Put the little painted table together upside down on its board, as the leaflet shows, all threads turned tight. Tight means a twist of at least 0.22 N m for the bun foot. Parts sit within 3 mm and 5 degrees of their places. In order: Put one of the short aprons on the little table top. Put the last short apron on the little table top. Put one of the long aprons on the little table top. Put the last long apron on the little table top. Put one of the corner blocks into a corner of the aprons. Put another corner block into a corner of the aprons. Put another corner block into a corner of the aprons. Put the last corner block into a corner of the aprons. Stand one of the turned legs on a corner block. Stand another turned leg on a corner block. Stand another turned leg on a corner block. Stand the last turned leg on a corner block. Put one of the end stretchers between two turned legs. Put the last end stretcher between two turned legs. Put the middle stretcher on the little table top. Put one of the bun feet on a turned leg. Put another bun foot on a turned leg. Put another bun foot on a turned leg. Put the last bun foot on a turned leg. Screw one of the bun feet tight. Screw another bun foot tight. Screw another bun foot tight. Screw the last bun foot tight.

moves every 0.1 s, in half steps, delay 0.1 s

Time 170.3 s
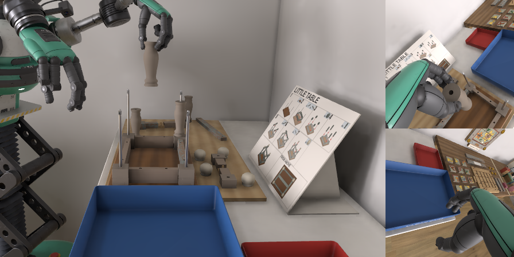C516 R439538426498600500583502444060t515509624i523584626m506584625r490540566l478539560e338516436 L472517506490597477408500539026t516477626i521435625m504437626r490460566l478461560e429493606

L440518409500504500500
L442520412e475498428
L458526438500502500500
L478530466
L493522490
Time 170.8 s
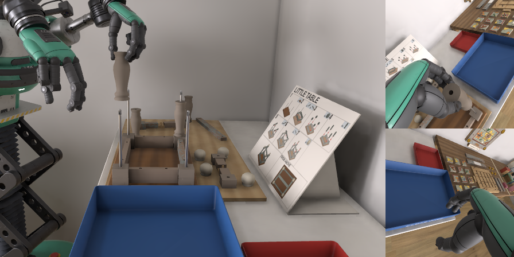C516 R439538426498600500583502444060t515509624i523584626m506584625r490540566l478539560e338517436 L457523484489597478409499541026t516477626i521435625m504437626r490460566l478461560e424494588

hold
hold
hold
L501504502503500501500
L503508505507500501500
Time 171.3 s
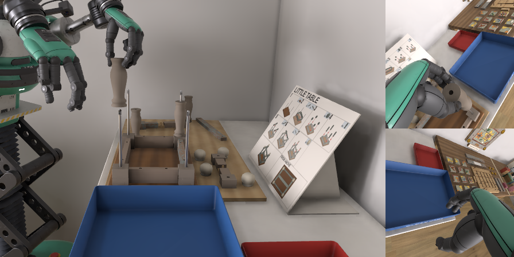C516 R439538426498600500583502444060t515509624i523584626m506584625r490540566l478539560e338517436 L456526483489597478409499542026t516477626i521435625m504437626r490460566l478461560e424495588

L503508505
L502508504503500501500
L501510502
L501510502
L501510502
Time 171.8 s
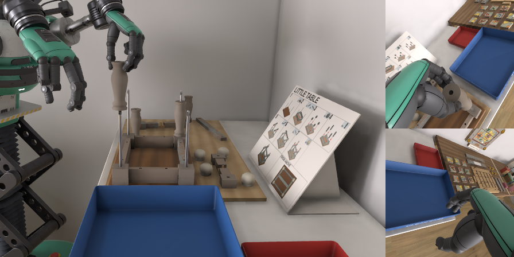C516 R439538426498600500583502444060t515509624i523584626m506584625r490540566l478539560e338517436 L457528484488598481409497542026t516477626i521435625m504437626r490460566l478461560e424496587

L500510500
hold
hold
L498500501
hold
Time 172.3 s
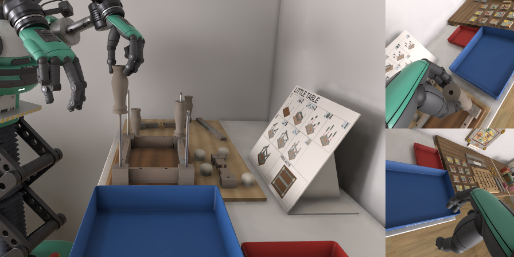C516 R439538426498600500583502444060t515509624i523584626m506584625r490540566l478539560e338517436 L457530484488598481409497542026t516477626i521435625m504437626r490460566l478461560e425497587

L501502502
L500518500
L500538500
L500562500e510520508
L500578500
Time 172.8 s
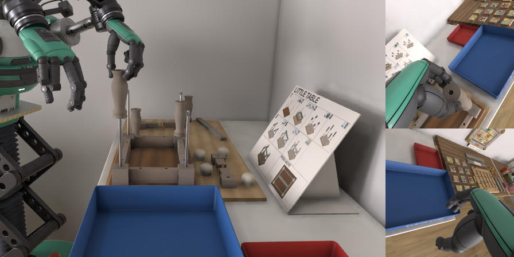C516 R439538426498600500583502444060t515509624i523584626m506584625r490540566l478539560e338517436 L457534484488598481409497541026t516477626i521435625m504437626r490460566l478461560e426498588

L501586502e517546503
L501586502e517554503
L500584500501500502500e511546499
L500582500
L500560500
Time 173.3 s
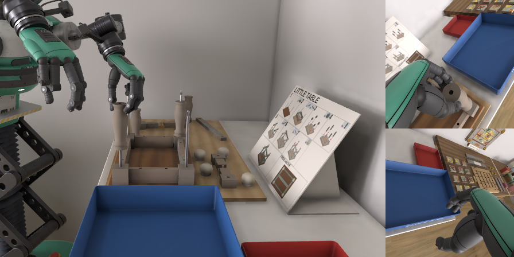C516 R439538426498600500583502444060t515509624i523584626m506584625r490540566l478539560e338517436 L457557484487598482409496542025t516477626i521435625m504438626r490460566l478461560e429509589

L499540503
L500522500
L500514500
L500508500
hold
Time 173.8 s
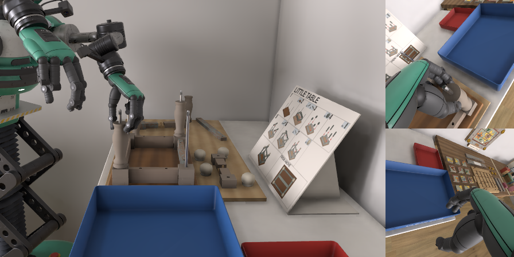C516 R439538426498600500583502444060t515509624i523584626m506584625r490540566l478539560e338517436 L457567483487598482409496542026t516477626i521435625m504438626r490460566l478461560e430514589

hold
Rt500501500i500501500 L501500502502500499500t499497499i500501500m500499500
Rt500509500i500497500m500496500l501500499 Lt501500500i500500501m500500501
Rt500503500i500499500m500498500l501500500 Lt500501500i500499500m500499500e501510497
Rt500506500i500497500m500497500l500500499 L500496500t500501500i500499500m500499500
Rt500498500i500499500m500499500l500500501 L502486504t500502499i500498499m500498499e503508505
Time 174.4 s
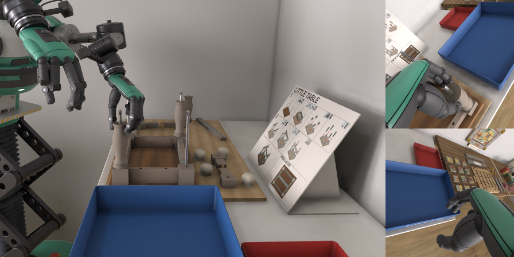C516 R439538426498600500583502444053t515514624i523582626m506582625r490540566l479539560e338517436 L457568484488598483409496542028t516479626i521434626m504437626r490460566l478461560e430515588

Rl501500500 L503472507t500503500i500497500m500497500
Rl501500500 L508462523t500506499i500492500m500490500
R500498504 L515454542500498500500t499508499i501487500m501486500
R501498526502498499500 L523462569504496498500i502488500m501486500
R503496554502496499500 L528474590505496497500i502494500m501492500e515480581
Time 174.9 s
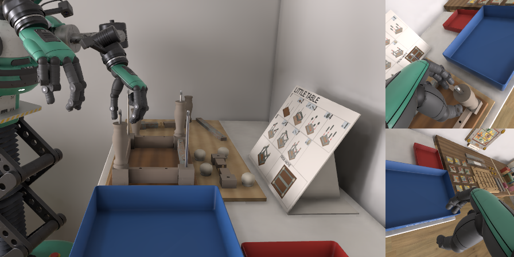C516 R439538426498600501583502444054t515512624i523581626m506581625r490540566l479539560e338517436 L459560488488598483409496541044t516485625i521424626m505427626r490460566l478461560e432514593

R505496583504494498500 L532480602505496497500t500501500i501499500m501497500e513482586
R506494603503492497500 L533480604505496497500t500499500e508486589
R505494610504490498500 L532480602505498497500t500499500e503490587
R505494610505492497500 L533480601505498497500e497490585
R505496612505492497500 L533480601505496497500
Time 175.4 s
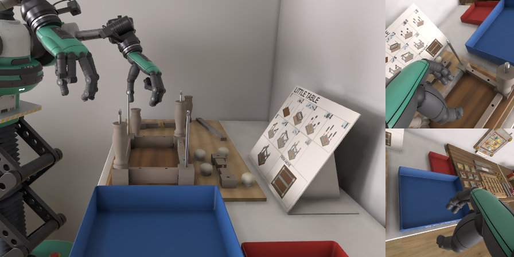C516 R440537448500600503586502449054t515512624i523581626m506581625r490540566l479539560e341516436 L467554514491599486407497538054t515488625i523419626m506419626r490460566l478461560e435510616

R505496612505492497500 L532482602505496497500
R505494612505490497500 L531480600505496497500
R505494610506490499500 L533480601505496497500e480492571
R505494610506492499500 L533480601505496497500
R505496610505492497500e555480519 L531480600505496497500
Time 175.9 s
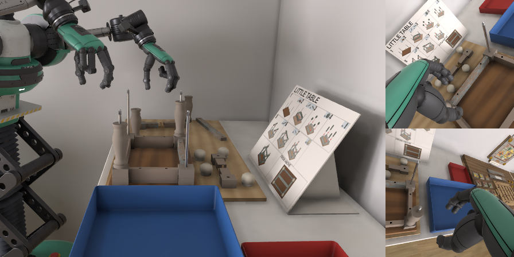C516 R442536478502600507590502456054t515512624i523581626m506581625r490540566l479539560e351514438 L477549541495599490406498534054t515488625i523419626m506419626r490460566l478461560e431509637

R505500612505492497500 L531482600506496499500
R505502610505492497500 L533480601505496497500
R505506610505490497500 L533480601505496497500e467498557
R505510610505490497500 L532482602505496497500
R505512610505492497500 L531480600505496497500
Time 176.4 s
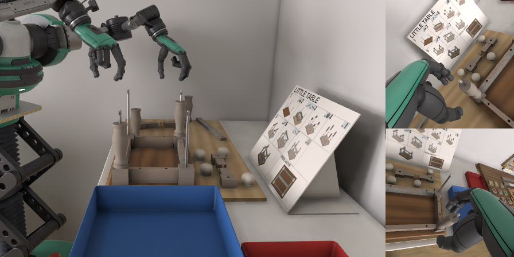C516 R444536507503599511593501463054t515512624i523581626m506581625r490540566l479539560e368510445 L486544568497600495405499531054t515488625i523419626m506419626r490460566l478461560e424509654

R506516608506492499500 L531482600505496497500
R506520608506492499500e565494554 L533480601507496497500
R506524608505492497500e560490558 L533482599505496497500
R506524608505492497500 L527484582504496498500
R506524608505492497500 L519486560504496498500
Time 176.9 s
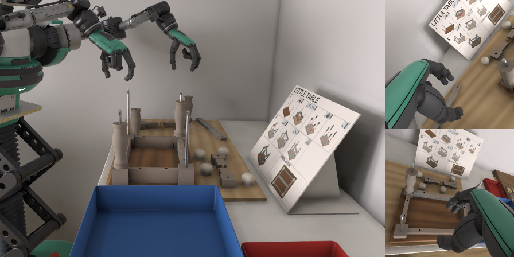C516 R445541537503599516595501470054t515512624i523581626m506581625r490540566l479539560e386508458 L495540595500600499404500527054t515488625i523419626m506419626r490460566l478461560e416511665

R503528607506492499500 L509494533
R505528606506492499500e549508572
R507526605505492497500e543502579 Le499496503
R505526606505492497500e538504582
R503522607505492497500
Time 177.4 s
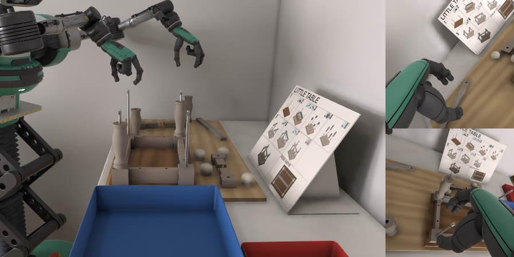C516 R447549565503598520597502477054t515512624i523581626m506581625r490540566l479539560e400510478 L498538604500600501403500526054t515488625i523419626m506419626r490460566l478461560e414511667

R502528605505492497500
R506536599505492497500
R505546588505492497500
R504564557e509528544
R502576528502498499500e505530520
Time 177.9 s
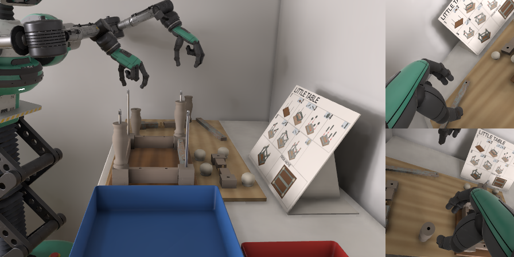C516 R448557592503597525599501484054t515512624i523581626m506581625r490540566l479539560e407514499 L498538604500600501403500525054t515488625i523419626m506419626r490460566l478461560e414510667

R499570507
R500554500e501536502
R499530498e500528500
hold
hold
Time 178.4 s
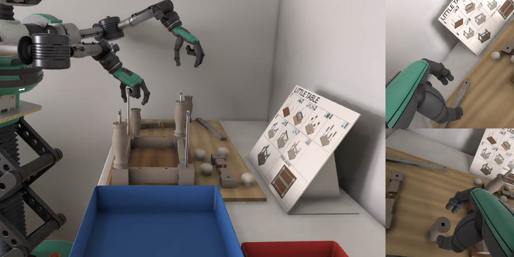C516 R448573596503597525599501485054t515512624i523581626m506581625r490540566l479539560e408522502 L498538603500600501403500526054t515488625i523419626m506419626r490460566l478461560e414510667

hold
R500510500
R502524499e500526500
R503536501e499544503
R503540501497502499500e495552504
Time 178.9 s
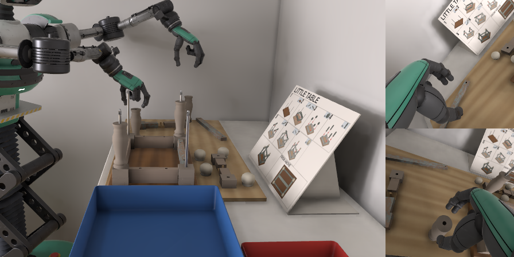C516 R449576596503597525599501485054t515512624i523581626m506581625r490540566l479539560e408525502 L498538604500600501403500525054t515488625i523419626m506419626r490460566l478461560e414511667

R502536499e495544504
R500528500e495532503
R500518500
hold
hold
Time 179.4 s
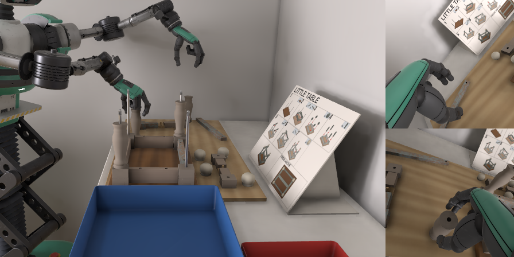C516 R449584596504597524599500484054t515512624i523581626m506581625r490540566l479539560e406534503 L498538604500600501403500525054t515488625i523419626m506419626r490460566l478461560e414510667

hold
Rt501507500i498494500m498493500
Rt502516500i498492500m498493501
Ri499492500m498493501
Ri500492500m500492500
Ri500492500m500491499
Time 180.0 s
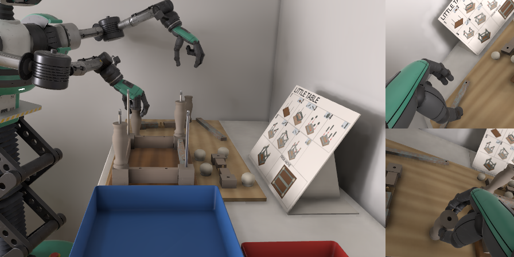C516 R449584596504597524599500484032t517526624i522573626m504573626r490540566l479539560e406534503 L498538604500600501403500525054t515488625i523419626m506419626r490460566l478461560e414510667

Rt500503500i499492499m500493499
Rt500506500i499491499m500494499
Rt500510499i499490498m500492499
Rt500514498i499490498m501492499
Rt500515497i499488497m501492498
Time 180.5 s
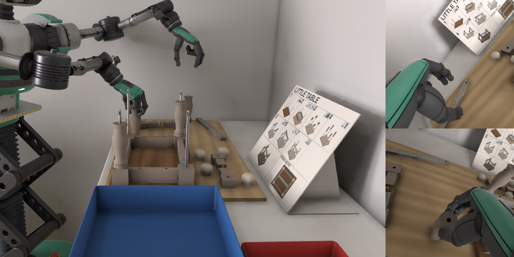C516 R449584596504597524599500484027t517524626i521567626m504565626r490540566l479539560e406534503 L498538604500600501403500525054t515488625i523419626m506419626r490460566l478461560e414510667

Ri499487496m501493497
hold
R499496498
R502478495
R508456483500502500500
R519446456500504500500
